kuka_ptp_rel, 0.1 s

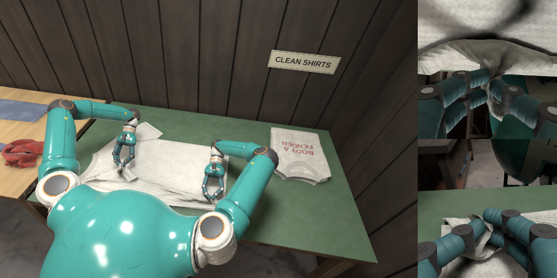R joints 114 49 -108 84 148 -108 -47, 344 -168 842, -92 -10 -37, -11 99 0, 0, tips 0 -10 144, 12 4 146, -12 5 146. L joints 124 67 -119 86 -35 102 -55, 380 271 863, -82 -9 -57, 11 -99 0, 0, tips 0 11 145, 12 -6 146, -12 -6 146. Torso joints 375. Base. Camera -145 -250 1652, 71 16 -69, 26 -96 5

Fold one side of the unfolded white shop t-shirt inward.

R: GRIP(41.9)
R: SET_thumb({thumb_x 0.0, thumb_y -3.9, thumb_z 1.2})
R: SET_index({index_x 0.0, index_y 2.1, index_z 0.4})
R: SET_middle({middle_x 0.0, middle_y 4.6, middle_z 0.4})
L: GRIP(42.5)
L: SET_thumb({thumb_x 0.0, thumb_y 3.5, thumb_z -0.9})
L: SET_index({index_x 0.0, index_y -5.3, index_z -0.8})
L: SET_middle({middle_x 0.0, middle_y -4.3, middle_z -0.9})
